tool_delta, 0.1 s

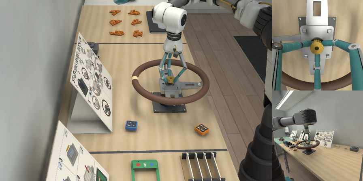R 172 820 1263, 0 100 0, -89 0 45, 28, tips 0 -22 198, 17 9 198, -18 10 198. Base. Camera 957, 1 58 82, 100 -2 0

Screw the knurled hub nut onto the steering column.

R500501501500500572485t500517495i480487492m520487492 B500500500
